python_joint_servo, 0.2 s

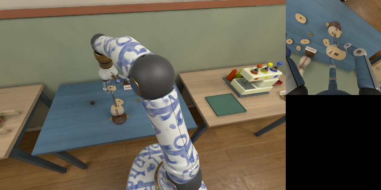R joints -32 25 -6 81 3 71 -64, 507 236 327, 4 2 -100, 0 100 2, 95, tips 0 -111 127, 24 11 148, -26 11 149. Torso joints 541. Base. Camera 16 139 802, 65 -10 -75, -15 -99 0
arm.servo_j([-0.561, 0.432, -0.107, 1.418, 0.048, 1.247, -1.123])
arm.gripper.move(0.095)
arm.move_thumb(0.000, -0.111, 0.127)
arm.move_index(0.024, 0.011, 0.148)
arm.move_middle(-0.026, 0.011, 0.149)
torso.move(0.541)
base.move(0.000, 0.000, 0.000)

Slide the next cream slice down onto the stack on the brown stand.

arm.servo_j([-0.559, 0.407, -0.106, 1.480, 0.048, 1.198, -1.128])
arm.gripper.move(0.080)
arm.move_index(0.013, 0.010, 0.145)
arm.move_middle(-0.014, 0.010, 0.146)
